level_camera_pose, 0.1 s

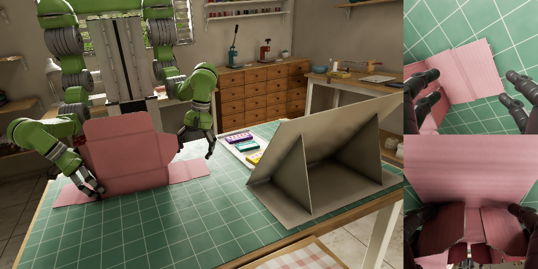R -374 425 631, 55 82 16, -28 0 96, 101, tips 19 -57 146, 18 59 146, -18 83 140, -18 -79 141. L -63 384 713, -23 97 -5, 96 22 -20, 91, tips 19 56 147, 18 -51 147, -18 -52 147, -18 51 147. Base. Camera 453, -4 41 91, 100 9 0
R406606408555582516472500596101t500500500i500500500m500500500r500500500 L484596428477597495596522480091t500500500i500500500m500500500r500500500 B500500500

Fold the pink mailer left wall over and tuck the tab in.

R407609408555582516472501596104i500502500m500496502r500501500 L485597428476597495596523486075t500493500i500512493m500511496r500488493
